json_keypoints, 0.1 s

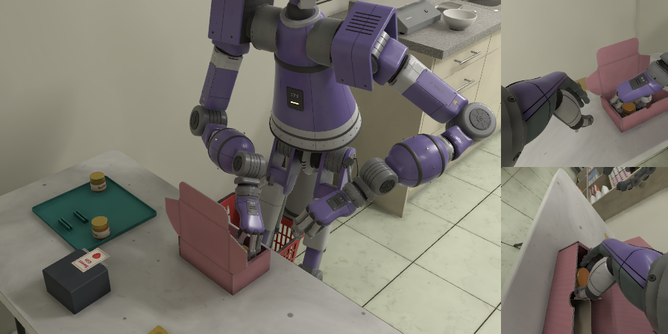R 380 46 56, 29 -21 -94, 59 81 0, 45, tips 14 16 124, 24 76 125, 6 77 126, -10 43 56. L 361 206 176, 15 -43 -89, -92 27 -29, 25, tips 15 -27 124, 23 -67 125, 6 -67 125, -10 -40 66. Base. Camera 1358 671 1054, -72 -44 -54, -54 84 2
{"right": {"points": [345.0, 70.8, 168.5, 360.2, 19.7, 56.1, 398.9, 72.4, 56.4], "thumb": [14.5, 16.1, 124.1], "index": [24.4, 75.5, 125.3], "middle": [6.3, 77.5, 125.6], "ring": [-10.0, 42.9, 55.6]}, "left": {"points": [342.7, 257.9, 282.3, 340.3, 212.3, 169.1, 381.7, 200.2, 182.1], "thumb": [15.1, -26.8, 123.9], "index": [23.3, -66.8, 124.9], "middle": [6.4, -66.8, 124.9], "ring": [-10.1, -40.2, 66.4]}, "base": [0.0, 0.0, 0.000]}

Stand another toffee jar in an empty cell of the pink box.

{"right": {"points": [345.0, 70.8, 174.5, 360.0, 19.5, 62.1, 399.1, 72.6, 62.4], "thumb": [14.5, 15.6, 124.1], "index": [24.4, 76.3, 125.3], "middle": [6.3, 77.0, 125.6], "ring": [-9.9, 40.3, 62.2]}, "left": {"points": [342.7, 257.9, 282.4, 340.4, 212.3, 169.1, 381.7, 200.2, 182.1], "thumb": [15.2, -26.5, 124.0], "index": [23.3, -67.0, 124.9], "middle": [6.4, -67.0, 124.9], "ring": [-10.1, -39.5, 65.8]}, "base": [-0.1, 0.2, 0.000]}
